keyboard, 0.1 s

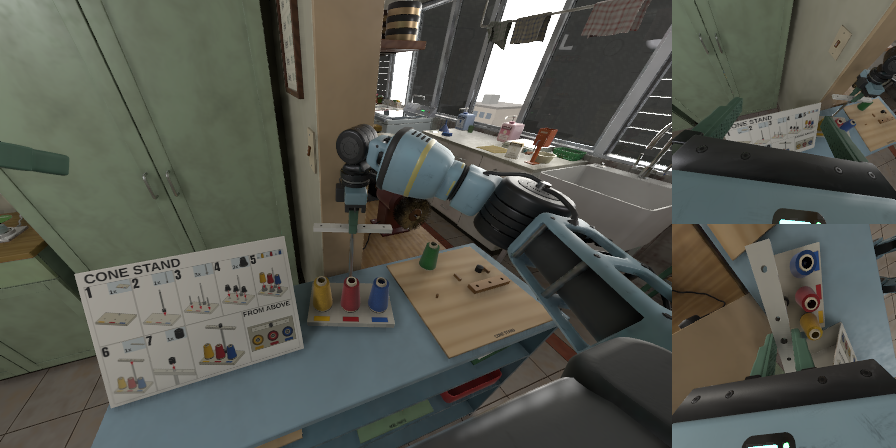R 44 334 482, -1 100 1, -3 1 -100, 22. L -341 71 224, 9 53 84, 99 5 -14, 110. Base. Head -17 34. Camera 602, 0 56 83, 100 0 0

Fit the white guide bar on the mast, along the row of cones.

R> f4 x4
